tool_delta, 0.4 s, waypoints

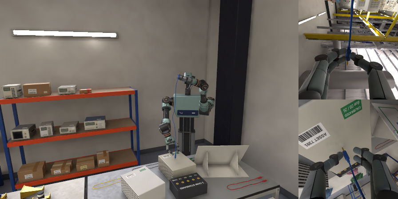R 201 749 1412, 36 89 -28, 93 -36 6, 24, tips 0 -21 145, 12 20 146, -12 20 146. L 235 99 1388, -88 -34 -33, 35 0 -94, 5, tips 0 12 144, 12 -11 146, -12 -11 146. Base. Camera 939, 0 19 98, 100 2 0

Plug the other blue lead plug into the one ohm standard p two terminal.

R477494514500499500499t500500500i500500501m500500501 L499500499500500500495t500479489i500521489m500519491 B500500500
